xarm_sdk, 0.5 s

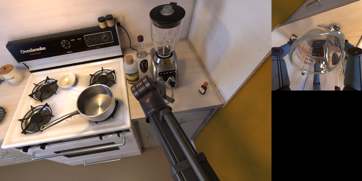R 795 74 1098, 42 -36 -83, 72 69 7, 104, tips 0 -63 146, 53 31 147, -49 27 147. Camera 425 186 1685, 57 1 -82, -13 -99 -11
arm.set_servo_cartesian([794.7, 73.9, 1098.0, 175.5, 33.1, 131.0])
arm.set_gripper_position(622)
arm.move_thumb(0.0, -62.6, 146.5)
arm.move_index(53.3, 30.7, 146.9)
arm.move_middle(-48.6, 27.5, 147.0)

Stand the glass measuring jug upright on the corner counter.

arm.set_servo_cartesian([826.1, -55.7, 1062.5, 177.1, 9.9, 131.5])
arm.set_gripper_position(532)
arm.move_thumb(0.5, -26.0, 143.1)
arm.move_index(6.7, -0.9, 132.9)
arm.move_middle(-10.3, -1.2, 134.0)
